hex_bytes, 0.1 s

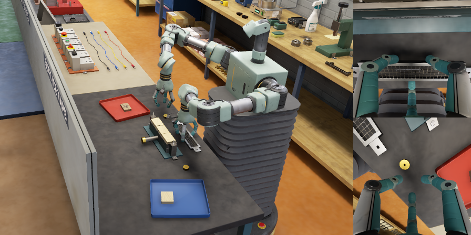R 7 1039 1889, 0 100 0, -79 0 61, 45, tips 0 -31 146, 26 15 146, -26 15 147. L 119 1094 1677, 0 100 0, -79 0 61, 69, tips 0 41 147, 36 -20 147, -39 -23 147. Base. Camera 1109, 4 51 86, 100 -7 0

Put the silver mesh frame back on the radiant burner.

800800800800800800ACF8008008008008008008008008008068047D0800800800A29800800800800800800800800800800800800
